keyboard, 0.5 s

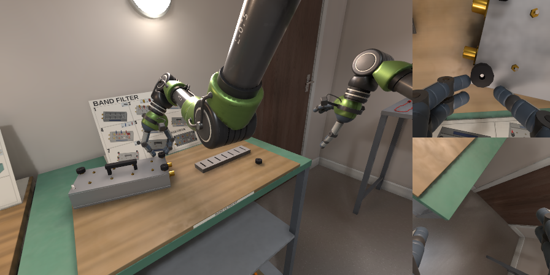R 402 259 674, -20 74 65, 20 -62 76, 126, tips 0 -75 146, 12 74 147, -12 74 147. L -192 316 658, 0 100 -1, -90 0 -44, 28, tips 0 24 146, 12 -21 146, -12 -21 147. Base. Camera 404, -2 38 92, 100 6 0

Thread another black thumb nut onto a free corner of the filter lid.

R> d1 r1 s2 L> d31 r1 s8 x2 B 0 0 -0.1
